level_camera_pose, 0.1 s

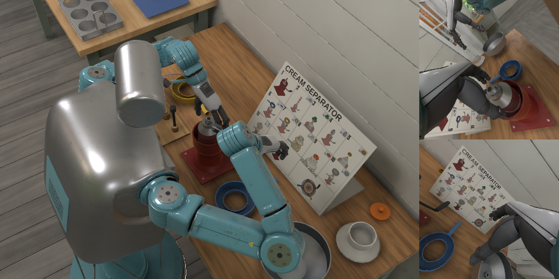R 136 1070 734, 0 100 0, 86 0 51, 96, tips 15 -12 123, 21 106 124, 4 106 125. L -10 1127 933, 3 100 -1, -72 3 69, 81, tips 15 1 124, 21 -94 125, 4 -94 125. Base. Camera 1333, -1 80 61, 100 1 0
R534767434500600500586500551096t500500500i500500500m500500500 L497782483503600499428503569081t500500500i500500500m500500500 B500500500

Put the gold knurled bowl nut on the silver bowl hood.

L503776491502600500421502561080t501500500
